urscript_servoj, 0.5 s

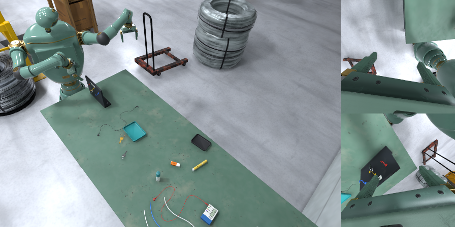R joints 97 3 -69 85 -109 105 -32, 406 123 241, -25 44 -86, -95 4 30, 110. L joints 120 15 65 107 19 126 6, 186 580 301, 0 0 -100, 0 -100 0, 110. Torso joints 302. Base. Camera 1810 156 1305, -57 31 -76, 41 91 6
servoj([1.6863, 0.0506, -1.2016, 1.4884, -1.8960, 1.8243, -0.5625]) # right
rq_move(0) # right
servoj([2.0968, 0.2582, 1.1271, 1.8733, 0.3334, 2.2066, 0.1017]) # left
rq_move(0) # left
set_torso([0.302])
set_base([0.000, 0.000, 0.0000])

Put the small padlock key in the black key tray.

servoj([1.4631, 0.0581, -1.0239, 1.3160, -1.9338, 1.7790, 0.2756]) # right
servoj([2.0977, 0.2579, 1.1262, 1.8739, 0.3325, 2.2063, 0.1012]) # left
set_base([0.000, 0.000, -0.0002])
